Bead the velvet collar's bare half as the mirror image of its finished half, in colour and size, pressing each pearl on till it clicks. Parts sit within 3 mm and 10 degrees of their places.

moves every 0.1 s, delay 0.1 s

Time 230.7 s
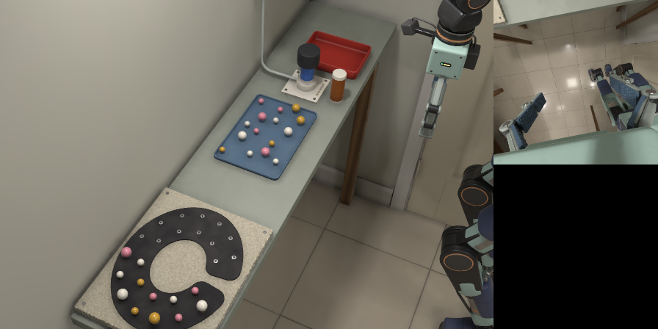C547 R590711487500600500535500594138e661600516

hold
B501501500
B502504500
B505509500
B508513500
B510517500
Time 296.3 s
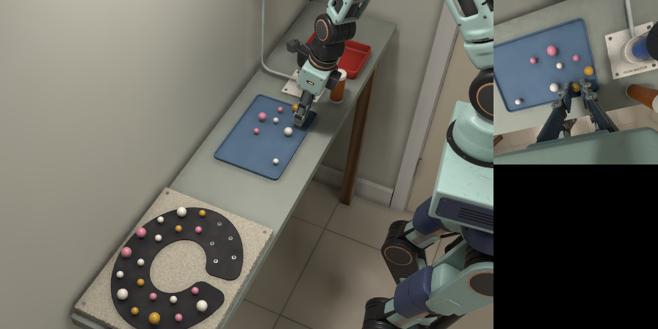C547 R532760540481598509545500589019e574613507

R486473477
R478480464
R475490457
R473497455
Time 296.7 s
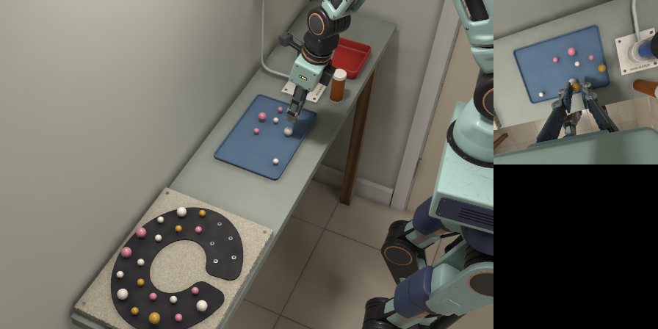C547 R524752526482598509545500589019e573609491

R473500455
R472500454
R473500455
R473500455
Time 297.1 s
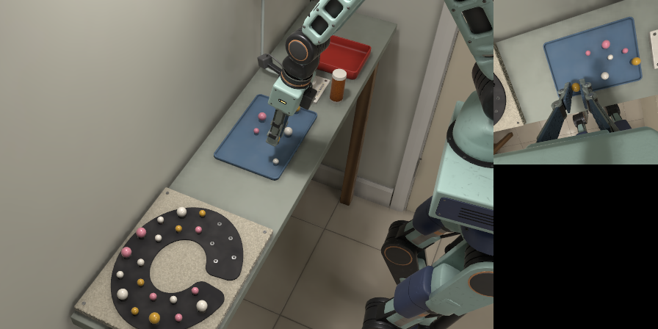C547 R513752507482598510545500589019e568610477

R472500454
R472500454
R473500455
R473500455
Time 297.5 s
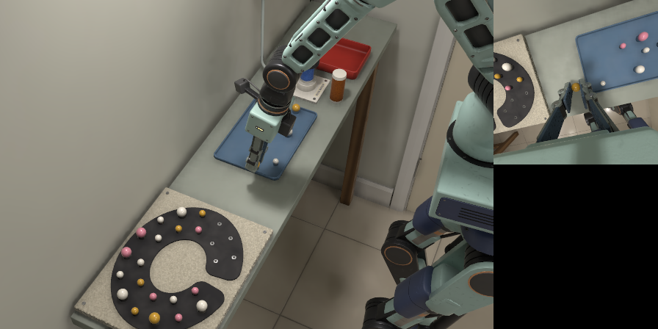C547 R501752487482598510545499589019e565614462

R473500456
R473502455e494515468
R474504456
R477509460
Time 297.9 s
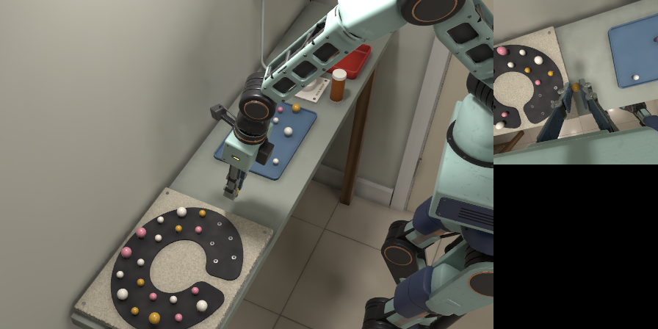C547 R489752468482598510545499589019e562621449

R484515473
R491515485
R496507494
hold
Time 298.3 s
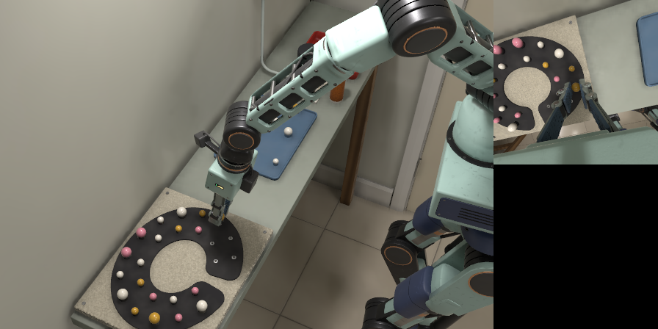C547 R484758460482598510545499589019e558627444

hold
hold
hold
R500502500
R500504499
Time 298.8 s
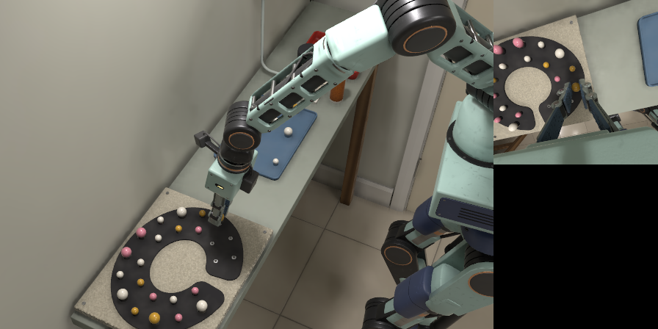C547 R484758460482598509545500589019e558627444

R500506499
R500507500
hold
hold
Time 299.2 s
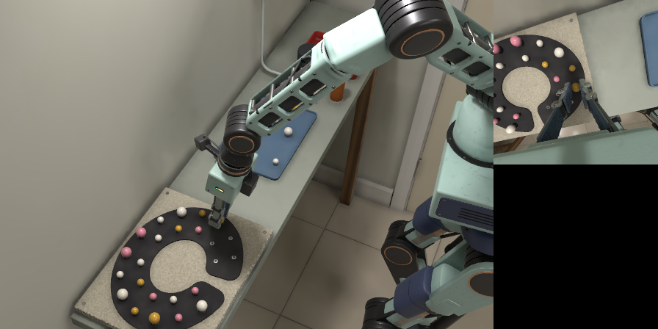C547 R484760460482598509545500589019e557628444

hold
hold
R500509500
R500516500
R500517500
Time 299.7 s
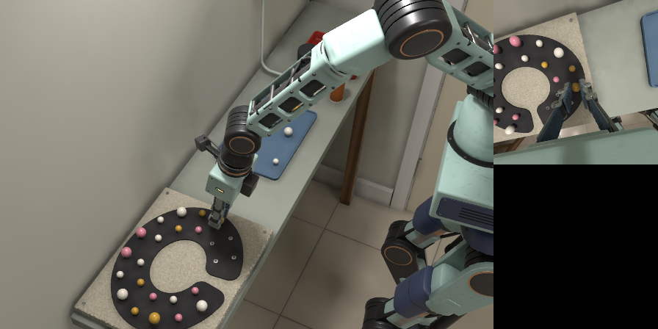C547 R484760460481598509545500589019e556628444

hold
hold
R500516500
R500514500
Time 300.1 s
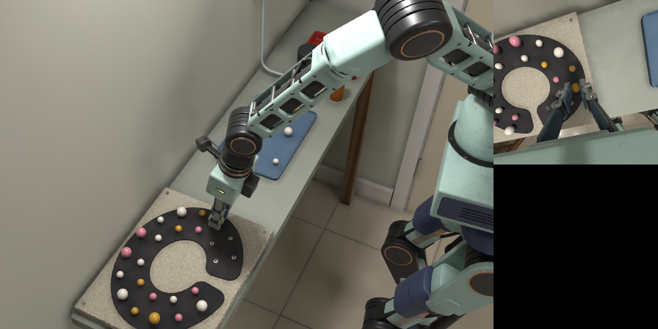C547 R484760460481598509545500589019e556628444

R500507500
R500499500
R500498500
R500497500
